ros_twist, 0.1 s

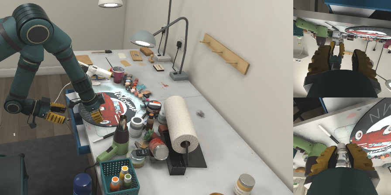R 594 -48 97, 37 -4 -93, 9 100 0, 19. L 445 -9 103, 93 -13 -35, 14 99 0, 52. Camera 382 -951 844, 36 75 -55, 93 -35 13

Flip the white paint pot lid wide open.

right_twist: {linear: {x: 0.050, y: -0.002, z: -0.170}, angular: {x: -0.01, y: 0.03, z: 0.30}}
right_gripper: {position: 0.013}
left_twist: {linear: {x: -0.034, y: 0.145, z: 0.056}, angular: {x: 0.02, y: 0.10, z: -0.17}}
left_gripper: {position: 0.050}
